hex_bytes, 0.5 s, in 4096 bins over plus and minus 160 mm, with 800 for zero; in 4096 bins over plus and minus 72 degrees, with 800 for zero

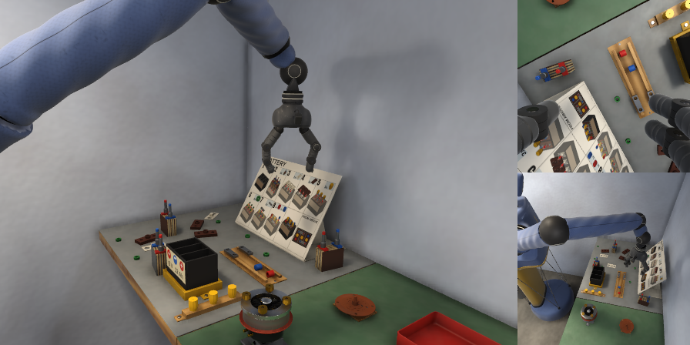R 93 234 1096, -1 100 -1, -100 -1 -8, 93, tips 0 -58 177, 15 57 178, -15 57 178. Base. Camera 558, 0 23 97, 100 -1 0

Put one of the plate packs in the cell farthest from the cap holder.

8563FBD2F80080C6A863C800800800800800800800800800800800800
